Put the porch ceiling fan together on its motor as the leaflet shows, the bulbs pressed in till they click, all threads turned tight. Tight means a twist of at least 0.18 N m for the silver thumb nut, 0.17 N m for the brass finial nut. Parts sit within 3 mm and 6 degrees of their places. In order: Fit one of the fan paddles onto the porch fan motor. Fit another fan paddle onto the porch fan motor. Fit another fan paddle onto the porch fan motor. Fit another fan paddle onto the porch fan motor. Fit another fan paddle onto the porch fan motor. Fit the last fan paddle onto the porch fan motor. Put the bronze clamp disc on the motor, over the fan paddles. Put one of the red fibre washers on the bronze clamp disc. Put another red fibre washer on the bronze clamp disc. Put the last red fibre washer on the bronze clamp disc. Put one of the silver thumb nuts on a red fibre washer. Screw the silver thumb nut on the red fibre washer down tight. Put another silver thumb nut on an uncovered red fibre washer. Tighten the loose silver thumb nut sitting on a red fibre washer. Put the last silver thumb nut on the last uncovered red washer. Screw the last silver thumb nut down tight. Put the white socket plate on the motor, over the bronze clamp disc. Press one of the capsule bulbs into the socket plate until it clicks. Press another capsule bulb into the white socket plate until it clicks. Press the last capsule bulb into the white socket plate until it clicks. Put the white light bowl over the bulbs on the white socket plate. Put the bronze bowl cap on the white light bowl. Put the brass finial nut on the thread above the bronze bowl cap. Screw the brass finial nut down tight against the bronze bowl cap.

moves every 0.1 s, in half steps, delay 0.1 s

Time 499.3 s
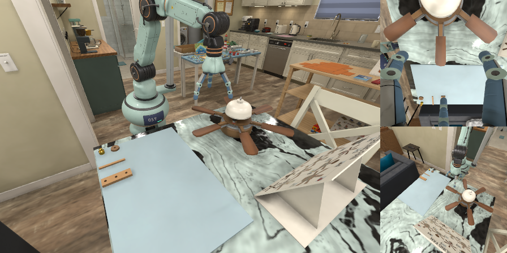C535 R520578417501600500500500400142t500418646i571541647m429541647e459503478

R396482434499526502500
R395480438500526502500
R390480448500526502500
R384480459499528502500
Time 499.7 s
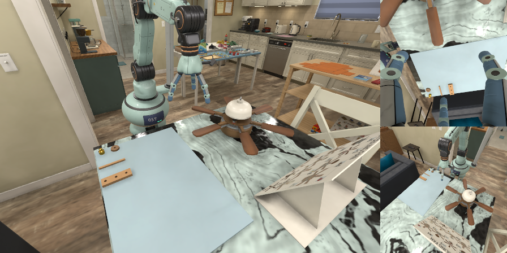C535 R497574403501600501480501402142t500418646i571541647m429541647e451502475

R381480477498530500500
R378480492498530500500
R377480505500530502500
R377480511500530502500
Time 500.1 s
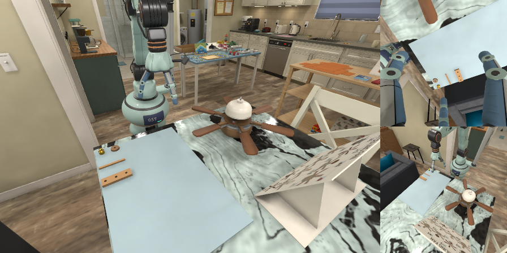C535 R471570397501600500459500409142t500418646i571541647m429541647e442498479

R378480515500530502500
R378480517500528502500
R378482515500528502500
R378482515501530504500
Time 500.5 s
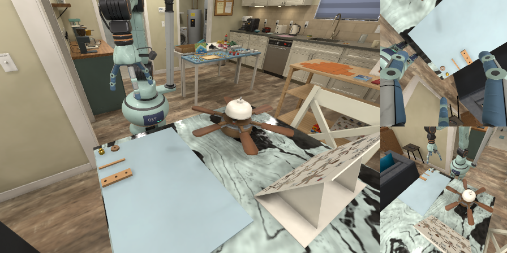C535 R444565400501600500440501420142t500418646i571541647m429541647e435494486

R380482514501530504500
R382482514500528502500
R398484512500524502500
R422488510500520502500
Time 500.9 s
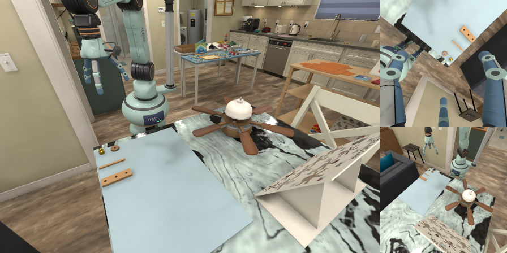C535 R417561403501600500423501436142t500418646i571541647m429541647e431493489

R458494505
hold
hold
R502500500500500502500
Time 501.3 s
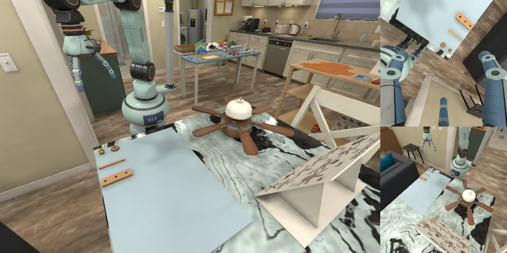C535 R406559405501600500418501443142t500418646i571541647m429541647e429493488

R500504500t500506500i495497500m505497500
R500528500t500513500i490494500m510494500
R500558500t500512500i490494500m510494500
R502586501t500510500i491494500m509495500
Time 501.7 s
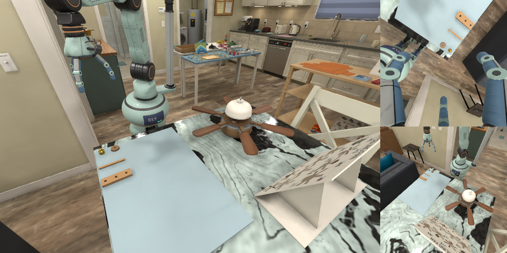C535 R406562405500600500418500443136t500424647i566538647m434538647e429493488

R502604501t500506500i491494500m510495500
R500610502t500505500i491494500m510495500
R500610502t500505500i491495500m509494500
R502612501t500506500i490495500m509494500
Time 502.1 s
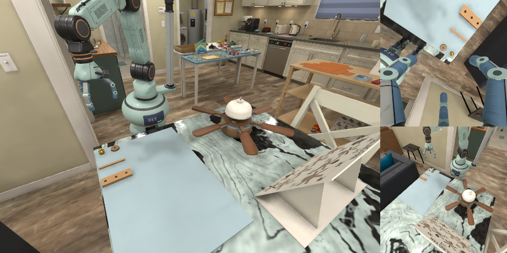C535 R407583405500600500418500443110t500435647i554531647m446531647e428494484

R502610501t500507500i490495500m510494500
R500608502t500508500i490494500m510495500
R500606502t500509500i490494500m510494500
R500600502t500509500i490494500m510494500
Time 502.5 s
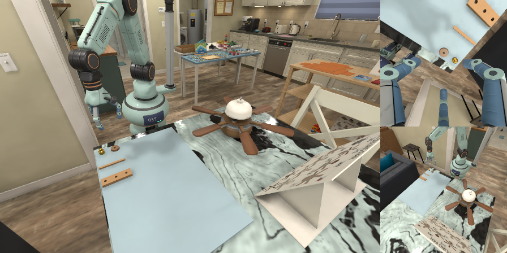C535 R407608406500600501418500443088t500443647i543525647m458525647e426498475

R500592502t500508500i489494500m511494500
R502572501t500511500i489494500m511494500
R500550500t500512500i495497500m505497500
R500526500t500512500i495497500m505497500
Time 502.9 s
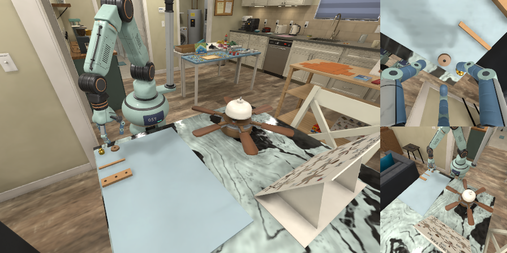C535 R407628406500600501418500443062t500454647i531518647m470518647e424504464

Rt500512500
R500500500t500503499i493496498m507496498
Rt500512496i481489492m518489492
R500504500500502500500t500504499i495497498m505497498
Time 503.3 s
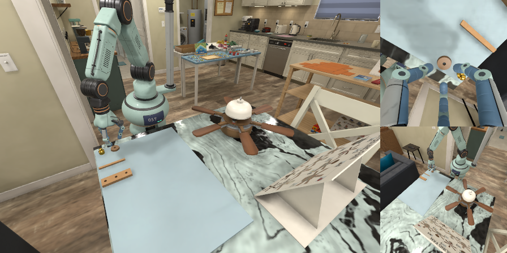C535 R407631406500600500418500443044t500468647i525515647m475515647e424505462

R501520498500508500500t500511497i490494496m510494496
R503538497500512500500t500497502i510506504m490506504
R501546498500508500500
R500542498500504500500
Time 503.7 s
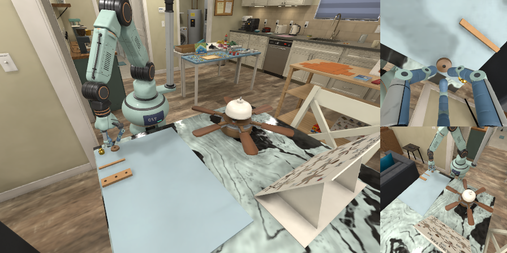C535 R408636406500600500415500447023t500476644i515509643m485509643e424507459

R500532500t500498501
R500524500
R500512500i501500500
hold
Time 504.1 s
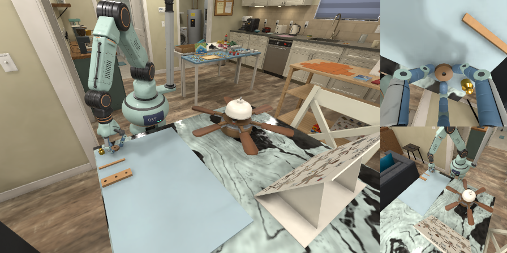C535 R408643405500600500414500448041t500471646i524514646m475514646e423511455

hold
Rt500504501i497498501m503498501
hold
Rt500505500i496498500
Rt500507500i495497500m505497500
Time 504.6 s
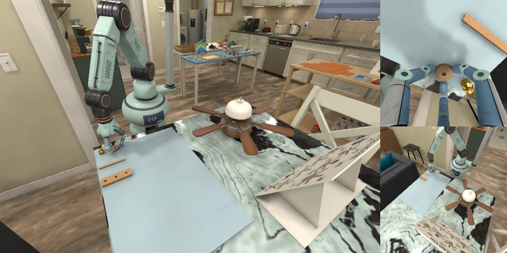C535 R408642405500600500414500448039t500472647i523514647m476514647e423511455

Ri495497500m505497500
Rt500502499i499499499m502499499
Rt500505497i495496497m505497497
Rt500508496i490494495m510494495
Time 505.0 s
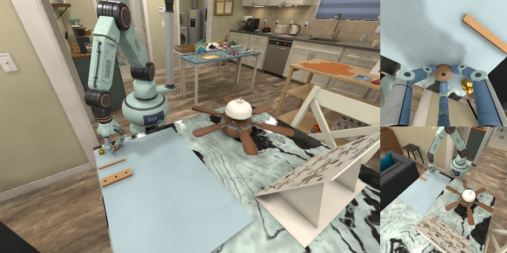C535 R408642405500600500414501448035t500474648i521513647m477513647e423511455

Rt500510496i489493495m511494495
Rt500509497i490494496m510494496
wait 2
R500502500
R500496500
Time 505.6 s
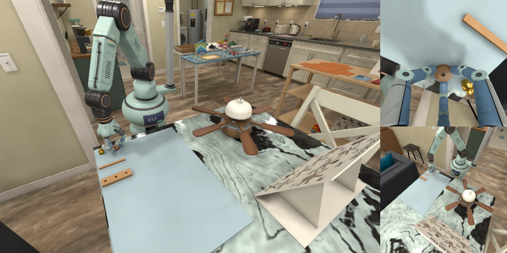C535 R408643405500600500414501448033t500475646i520512646m479512646e423511455

R500486498
R501476498
R513474484
R527478468
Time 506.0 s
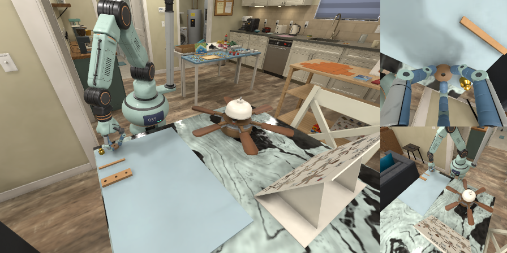C535 R408639405500600500414500448033t500475646i520512646m479512646e423509457

R538488455
R542496448
R542500448
R541502450
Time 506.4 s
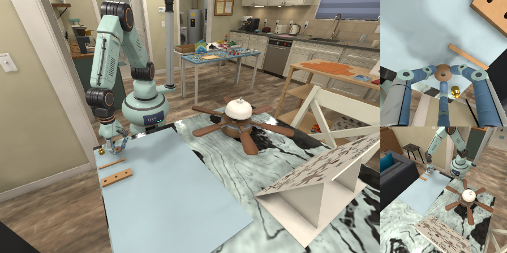C535 R416637394500600501414500448033t500475646i520512646m479513646e426511454

R536508456
R528514466
R516514481
R505514495
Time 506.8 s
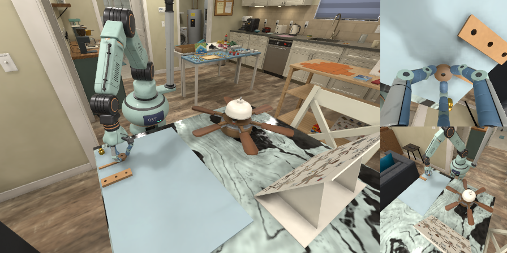C535 R423639386500600501414500448033t500475646i520512646m479513646e429516449

hold
R498502500
hold
hold
Rt500506498i492495497m507495498
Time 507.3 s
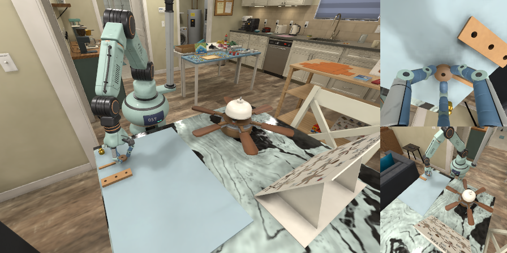C535 R424640386500600500414500448033t500475646i520512646m479513646e430517447

Rt500502499i497498499m502498499
Rt500499500i501501500m499501500
Rt500497500i503502500m497502500
Rt500496500i504502500m496502500
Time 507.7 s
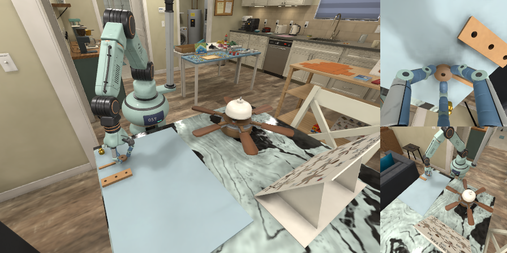C535 R423640386500600500414500448035t500474646i521513646m478513646e430517447

Rt500496500
Ri504502500m498501500
Rt500498500m499501500
R500502500m499501500
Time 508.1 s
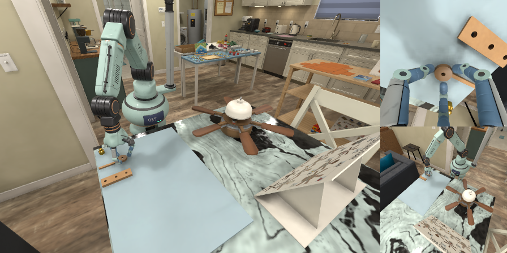C535 R423640386500600500414500448043t500470646i525515646m474515646e430517447

R500504500
R500506500
R500510500
R500512500
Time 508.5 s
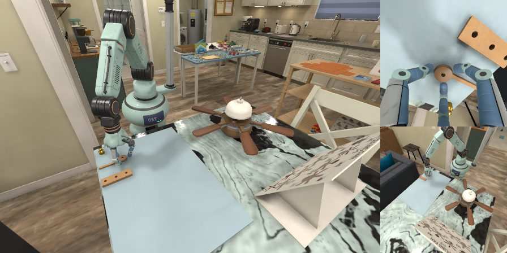C535 R423641386500600500414500448046t500469646i527516646m473516646e430518447

R500508500
hold
hold
Rt500511500i490494500m509494500
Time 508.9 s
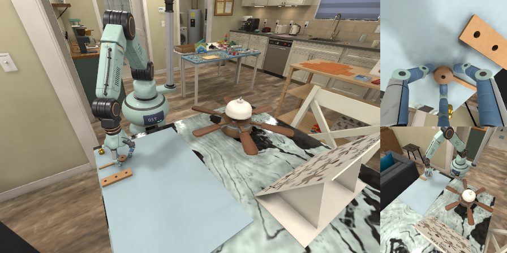C535 R423643386500600500414500448046t500469646i527516646m473516646e430519446

Rt500503499i497498499m503498499
Rt500507498i491495497m509495497
Rt500509496i488493494m513493494
Ri487493495
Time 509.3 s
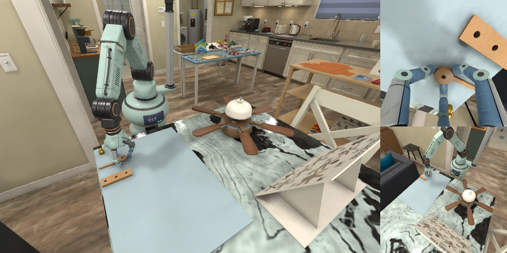C535 R423643386500600500414500448038t500473646i523513646m477513646e430519446

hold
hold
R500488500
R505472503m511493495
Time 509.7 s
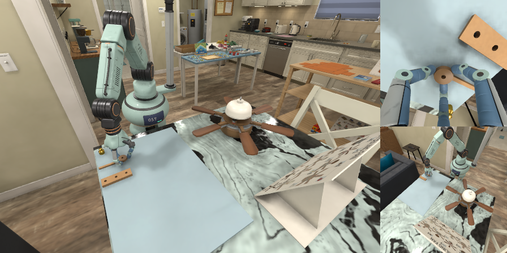C535 R423642386500600500414500448036t500474646i523513646m477513646e430519446

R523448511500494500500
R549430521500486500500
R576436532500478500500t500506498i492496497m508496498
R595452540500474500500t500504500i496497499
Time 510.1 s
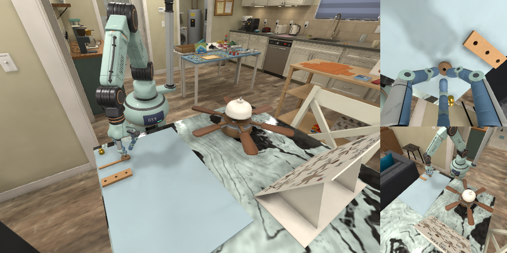C535 R431630389500600500418500442015t500482643i512507642m487507641e432512453

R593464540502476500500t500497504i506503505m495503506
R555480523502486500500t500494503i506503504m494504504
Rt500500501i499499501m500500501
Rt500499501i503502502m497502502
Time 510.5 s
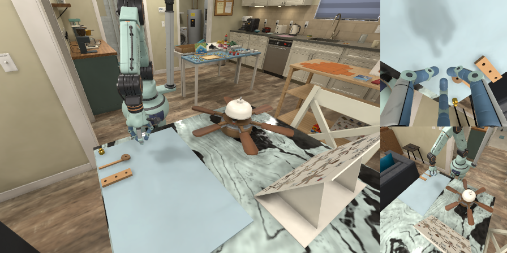C535 R446624395499600500427499431020t500480646i514508645m485509645e439506462

R498498499500500500500t500494501i509505502m492504502
R486482495t500490501i512507502m489506502
R470462487
R451442479t500496500i505503500
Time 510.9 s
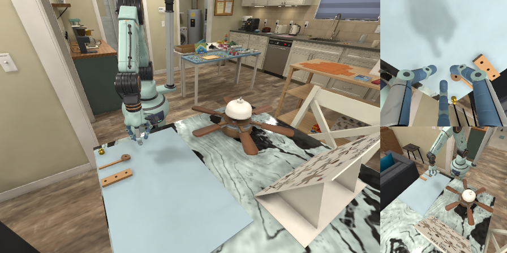C535 R444621394499600500427499431035t500474647i522512646m478513647e438506462

R440428474
R435424473
R435426473500500500500
R445436477
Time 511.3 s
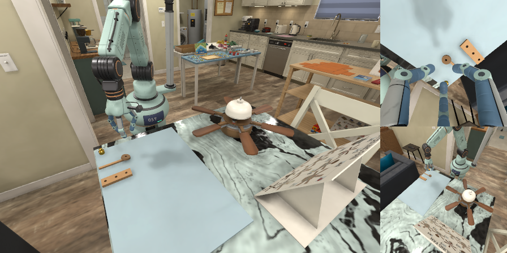C535 R431606389500600500427500431041t500471647i525514646m475514647e433503466

R458448482
R477470489
hold
hold
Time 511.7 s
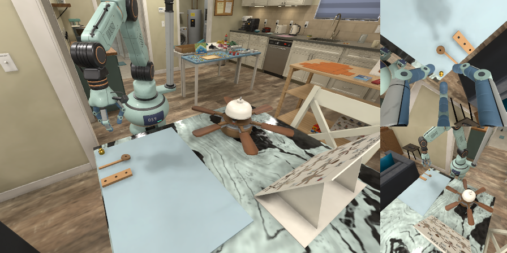C535 R423596386500600500427500431041t500471647i525514646m475514647e430503466

R500502500
R500504500
R503526503500506500500
R506554507500514500500
R506580509500520500500
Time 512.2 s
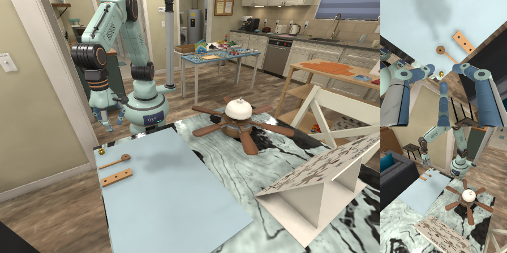C535 R424599386500600500426500433041t500471647i525514646m475514647e430503466

R509596512500522500500
R509600512500520500500
R506592509500516500500
R503576503
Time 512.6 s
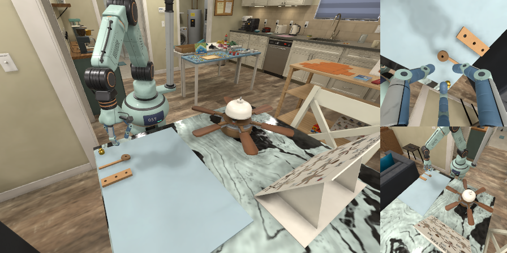C535 R425618388500600500417500445041t500471647i525514646m475514647e431507460

R500554502
R500528502
R500508500
hold
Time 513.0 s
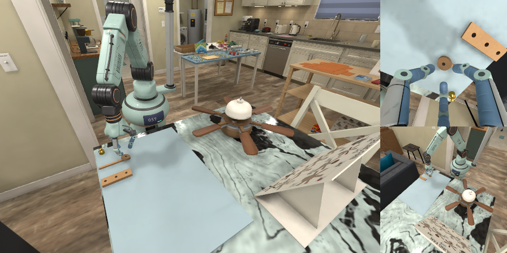C535 R426631389500600500415500448041t500471647i525514646m475514647e431512454

R500500500
Rt500497500i503502500m497502500
R502502501498486500500
R503502503495468503500
R505502503494452508500
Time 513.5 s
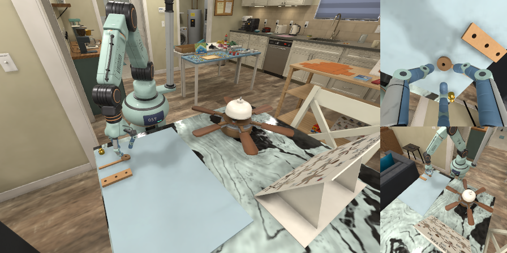C535 R426631389500600500417500444046t500469647i527516646m473515647e431511454

R505502503495440512500
R505504503495436512500
R505504503495436512500
R505504505496436516500
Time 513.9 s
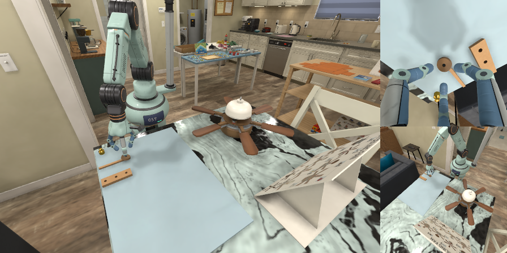C535 R427632389494600494448492415048t500468647i528516647m472516647e433510456

R505502505496436516500
R507502504498436517500
R505504505501438518500
R505504503500446516500
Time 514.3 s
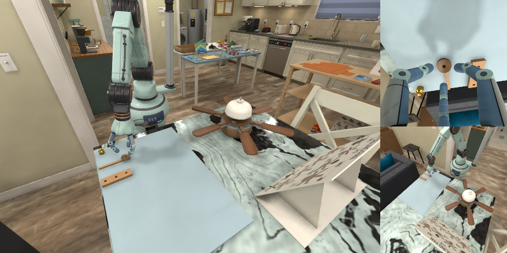C535 R428632390487598487496486401048t500468647i528516647m472516647e435508458

R505504503501458512500
R502502501501476506500
R500500500500492502500
hold
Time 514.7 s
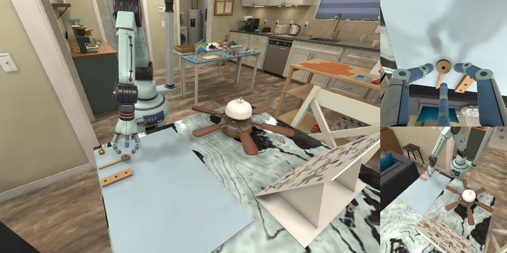C535 R429633391484597483528488405048t500468647i528516647m472516647e437508459

hold
R498510499500504500500
R495520497498506500500
R494528493498506500500
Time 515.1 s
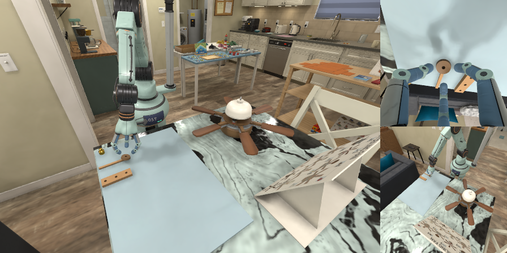C535 R428634391483597483528488405048t500468647i528516647m472516647e437508459

R492532494499506502500
R494526493
R497518497500502500500
R498512499
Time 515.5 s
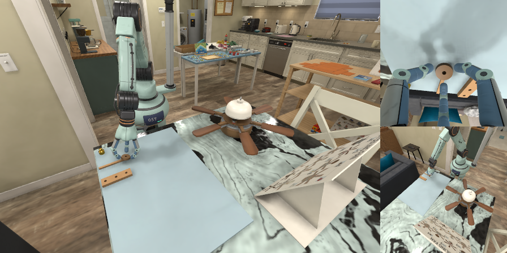C535 R427640389481597483525487404048t500468647i528516647m472516647e437512454

R498510499
R498506499
hold
Rt500499501
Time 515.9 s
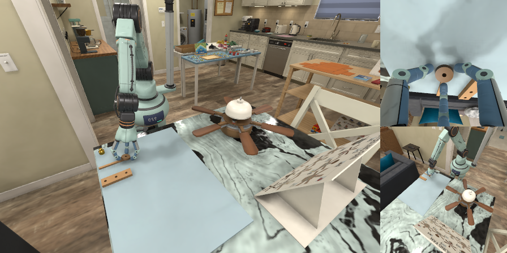C535 R427641389482597483524488404048t500469646i528517646m472516647e437513453

hold
Rt500505501i495497501m506497500
Rt500511500i490494500m510494499
R499504496i490494500m510494500
Rt500503499i496497499m504497499
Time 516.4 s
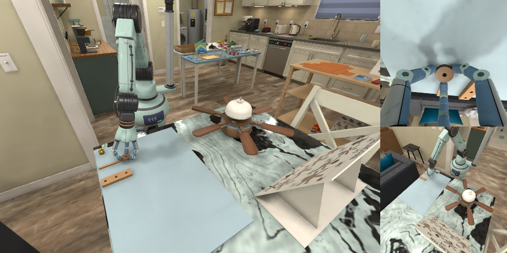C535 R426642389482597483524488404035t500475647i523514647m478513647e437513453

Rt500504497i494496496m507496496
Rt500507496i491495495m510494494
Rm509495496
R500500500
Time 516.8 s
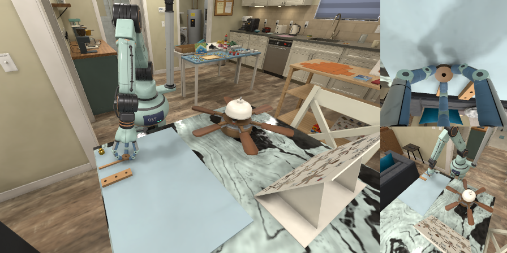C535 R426642389482597483524488404033t500475646i522512646m479512646e437513453

R500496500i491496497
R500490498500498500500t500505498i493497497m507496497
R497486497504486499500t500504499i495498498m505497498
R495486495510472498500
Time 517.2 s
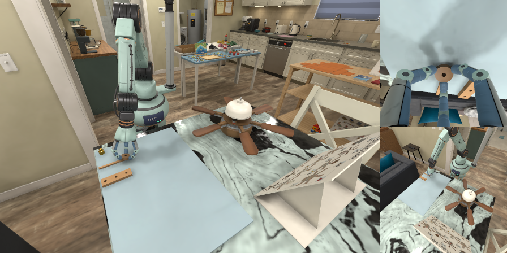C535 R426640388482597483526488404034t500475646i522513646m479512646e437512454

R492492494516460496500
R492500492517452496500i494497498m506497498
R489502490517450496500
R489500490515448494500t500506498i493496497m507496497
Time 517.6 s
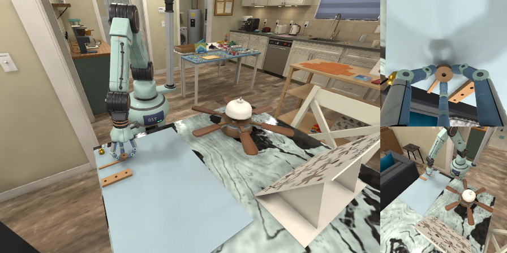C535 R425639387489599490554497416034t500475646i523513646m479512646e434513453

R490500492513448493500i491496497m508495497
R492502492513450493500t500507498m509494496
R492502492511458493500
R494502493507468494500
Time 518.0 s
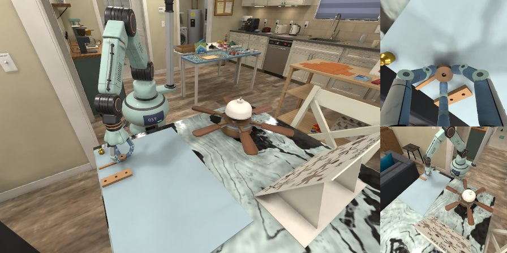C535 R423639386497600497581501442033t500476646i522513646m479512646e431516449

R497500497503482497500t500505498i493496498m507496497
R498498500501494498500t500504498i494497498m506496497
Ri495497498m506497498
R500500500500500500500
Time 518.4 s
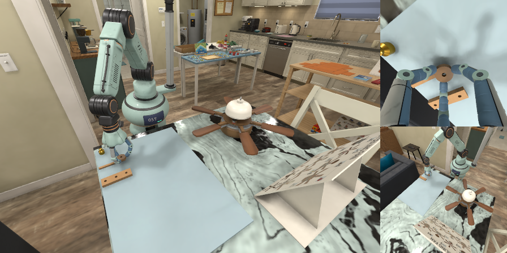C535 R422639385500600500588500452034t500475646i522513646m479512646e429517448

R502502500
R502506500
R504508499
R502508500
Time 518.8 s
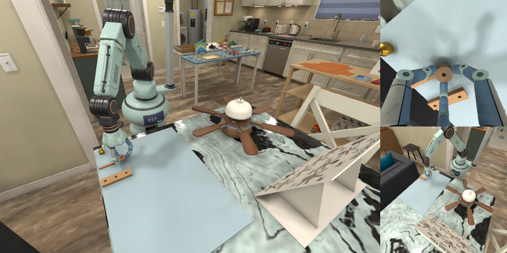C535 R423640385500600500588500452034t500476646i523513646m479513646e429517447

R500508500
hold
R500502500
Ri493497498m507495497
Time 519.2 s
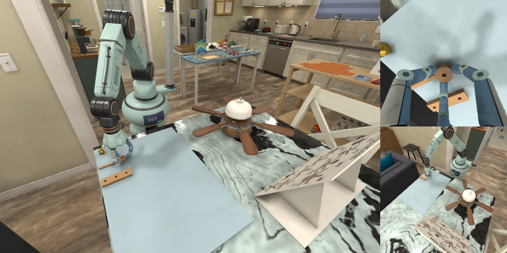C535 R423641385500600500588500452034t500476646i522513646m479513646e429518447

Rt500505498i492496497m508494496
Rt500504499i494497498m506496497
Rt500502499i498499499m502499499
Rt500499500i501501500m499501500
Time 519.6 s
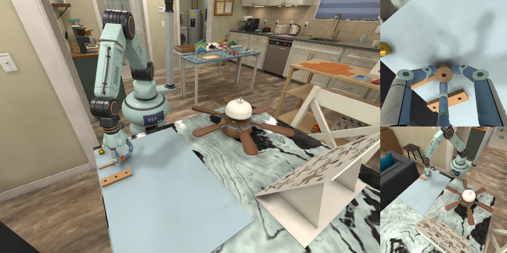C535 R423641385500600500588500452034t500475646i522513646m479512646e429518447

Rt500497500i503502500m497502500
Rt500496500i504502500m497502500
Rm497502500
Rt500497500m497502500
